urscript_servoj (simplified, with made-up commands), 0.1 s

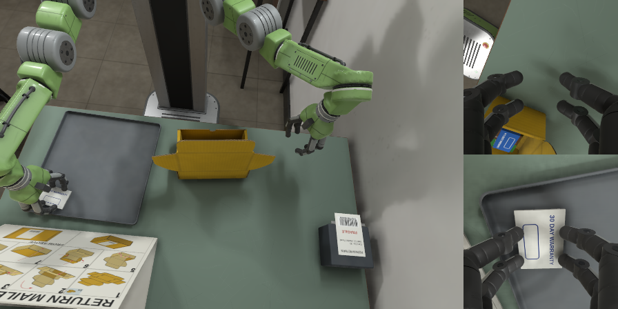R joints 3 34 35 27 41 -119 -132, 653 -225 21, 0 1 -100, -98 18 0, 38, tips 19 -26 146, 18 28 146, -18 28 146, -18 -29 146. L joints 41 1 89 19 126 150 -69, 443 473 123, 2 -14 -99, 86 51 -6, 39, tips 18 28 147, 18 -28 147, -18 -28 147, -18 28 146. Torso joints 673. Base. Camera 825 229 808, -41 6 -91, -7 99 10
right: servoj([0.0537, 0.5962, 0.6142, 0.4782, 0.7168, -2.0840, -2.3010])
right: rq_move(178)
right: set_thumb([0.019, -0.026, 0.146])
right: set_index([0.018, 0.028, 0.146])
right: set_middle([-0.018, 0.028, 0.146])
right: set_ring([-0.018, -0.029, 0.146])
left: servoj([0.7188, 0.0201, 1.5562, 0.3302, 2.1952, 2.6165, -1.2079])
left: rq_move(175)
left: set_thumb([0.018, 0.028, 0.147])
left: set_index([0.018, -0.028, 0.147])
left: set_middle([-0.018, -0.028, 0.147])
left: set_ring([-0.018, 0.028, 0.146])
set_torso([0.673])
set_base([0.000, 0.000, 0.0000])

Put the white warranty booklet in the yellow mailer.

right: servoj([0.0533, 0.5920, 0.6359, 0.4755, 0.7296, -2.1063, -2.2868])
right: rq_move(208)
right: set_thumb([0.019, -0.015, 0.143])
right: set_index([0.018, 0.010, 0.141])
right: set_middle([-0.018, 0.009, 0.140])
right: set_ring([-0.018, -0.010, 0.140])
left: servoj([0.7197, 0.0183, 1.5579, 0.3304, 2.1954, 2.6167, -1.2089])
left: rq_move(174)
set_base([0.000, 0.000, -0.0002])
